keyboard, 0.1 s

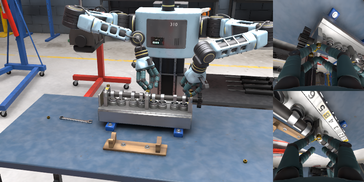R 58 528 1221, 26 91 -32, 78 0 62, 20, tips 19 -18 131, 19 19 131, -19 17 131, -19 -17 130. L 226 528 1164, -14 91 39, -94 0 -34, 6, tips 19 11 129, 19 -11 130, -19 -5 128, -19 4 128. Base. Camera 1516, 0 41 91, 100 1 0

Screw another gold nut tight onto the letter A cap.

R> d1 middle 0 1 0 L> a1 s1 q5 x6
